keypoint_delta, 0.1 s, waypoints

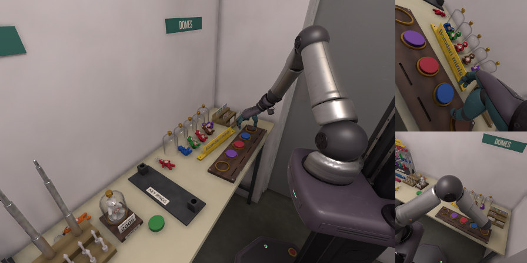R 284 574 949, 2 99 13, -99 0 14, 63, tips 15 8 124, 24 86 126, 6 85 125, -9 40 63, -21 39 57. Base. Camera 1499, 0 54 84, 100 0 0

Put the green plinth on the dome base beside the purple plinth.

R454494441496500502504500495t500499500i500500500m500500500r500500501l500500501 B499500500
